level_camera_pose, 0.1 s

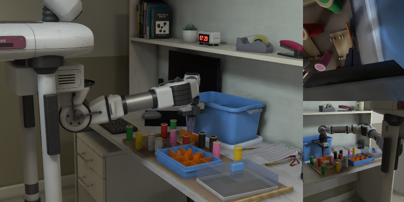R 182 516 1755, 1 100 0, 87 -1 49, 1. Base. Camera 579, 0 22 98, 100 -1 0
R546629689501600500587499549001 B500500500

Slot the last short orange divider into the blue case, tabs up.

R546626689501600500587499549004
